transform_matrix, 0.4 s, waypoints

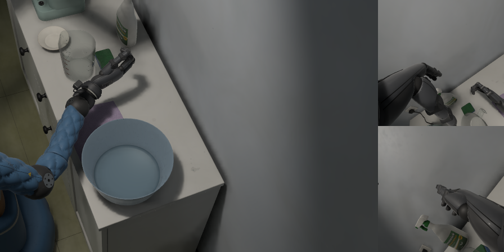R 584 78 196, 32 91 26, 94 -33 -1, 0, tips 67 95 79, 27 81 105, 6 85 111, -16 79 106. L 563 123 447, 0 0 -100, -100 0 0, 96, tips 17 13 122, 29 -106 123, 6 -107 125, -18 -107 121. Camera 187 -981 1592, 31 43 -85, 90 -41 12
right matrix: -0.076 0.943 0.324 0.584 -0.245 -0.332 0.911 0.078 0.966 -0.010 0.257 0.196; gripper: 0.000; thumb: 0.067 0.095 0.079; index: 0.027 0.081 0.105; middle: 0.006 0.085 0.111; ring: -0.016 0.079 0.106
left matrix: 0.001 -1.000 -0.002 0.563 -1.000 -0.001 0.000 0.123 0.000 0.002 -1.000 0.447; gripper: 0.096; thumb: 0.017 0.013 0.122; index: 0.029 -0.106 0.123; middle: 0.006 -0.107 0.125; ring: -0.018 -0.107 0.121

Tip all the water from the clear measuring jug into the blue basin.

done
